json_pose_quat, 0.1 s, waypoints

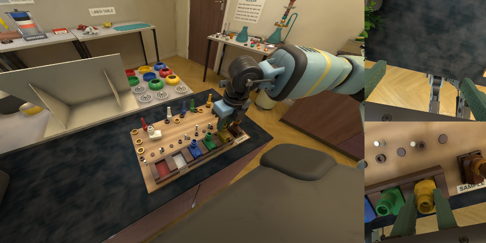R 407 -319 103, 0 -1 -100, -8 -100 1, 25. L 438 272 261, 0 0 -100, 0 -100 0, 110. Base. Head -29 48. Camera 223 -38 460, 59 -32 -74, -48 -88 0
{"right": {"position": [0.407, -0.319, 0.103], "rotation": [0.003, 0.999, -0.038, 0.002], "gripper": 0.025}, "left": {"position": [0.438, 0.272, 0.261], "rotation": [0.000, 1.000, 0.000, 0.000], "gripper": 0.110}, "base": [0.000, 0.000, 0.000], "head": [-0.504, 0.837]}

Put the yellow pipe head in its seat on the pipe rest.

{"right": {"position": [0.407, -0.319, 0.087], "rotation": [0.002, 0.999, -0.040, 0.002], "gripper": 0.000}, "head": [-0.493, 0.836]}
